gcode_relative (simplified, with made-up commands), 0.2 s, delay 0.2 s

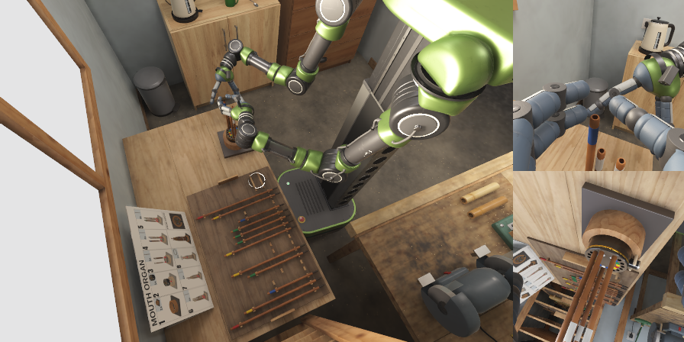R 464 -378 936, 18 66 -73, -90 -18 -39, 126, tips 0 -75 146, 12 74 147, -12 74 147. L 480 -262 1071, 43 -89 -17, -90 -44 1, 17, tips 0 18 146, 12 -16 147, -12 -16 146. Base. Camera 559 502 1911, -12 -43 -90, -96 28 0

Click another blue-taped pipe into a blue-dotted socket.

T2 G91 G1 X-4.8 Y-3.5 Z-1.7 A2.9 B1.3 C-0.2 S17.6
